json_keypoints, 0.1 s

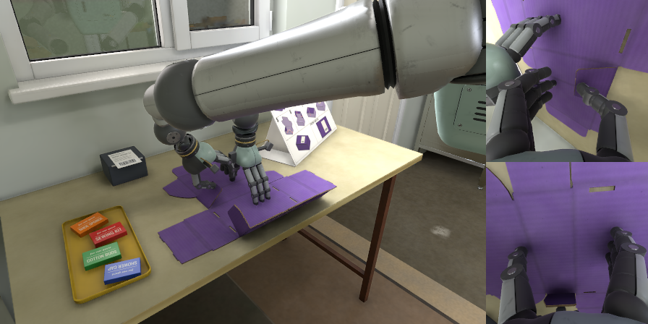R 595 -13 17, 0 0 -100, -98 20 0, 126, tips 0 -76 145, 23 74 147, 0 74 147, -23 74 146. L 631 72 71, -5 -57 -82, 23 80 -56, 39, tips 0 24 144, 23 -33 147, 0 -32 147, -23 -32 147. Base. Camera 35 622 544, 59 -66 -46, -75 -66 -2
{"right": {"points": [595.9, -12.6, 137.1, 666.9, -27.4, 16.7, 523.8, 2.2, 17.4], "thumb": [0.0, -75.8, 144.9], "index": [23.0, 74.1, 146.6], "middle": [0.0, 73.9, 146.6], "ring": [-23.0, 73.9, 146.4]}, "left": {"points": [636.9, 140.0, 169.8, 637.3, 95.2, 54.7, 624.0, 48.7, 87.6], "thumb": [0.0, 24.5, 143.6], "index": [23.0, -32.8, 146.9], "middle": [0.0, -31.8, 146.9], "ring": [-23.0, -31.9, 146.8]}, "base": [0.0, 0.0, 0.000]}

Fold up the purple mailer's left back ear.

{"right": {"points": [593.8, -11.8, 125.9, 661.0, -25.5, 6.0, 526.7, 1.4, 5.9], "thumb": [0.0, -71.1, 146.8], "index": [23.0, 69.0, 148.4], "middle": [0.0, 69.3, 148.5], "ring": [-23.0, 70.2, 148.3]}, "left": {"points": [637.4, 128.3, 148.0, 639.1, 86.0, 32.0, 625.4, 38.9, 63.7], "thumb": [0.0, 29.1, 145.1], "index": [23.0, -28.5, 146.6], "middle": [0.0, -26.9, 146.9], "ring": [-23.0, -27.1, 146.8]}, "base": [0.0, 0.1, 0.001]}
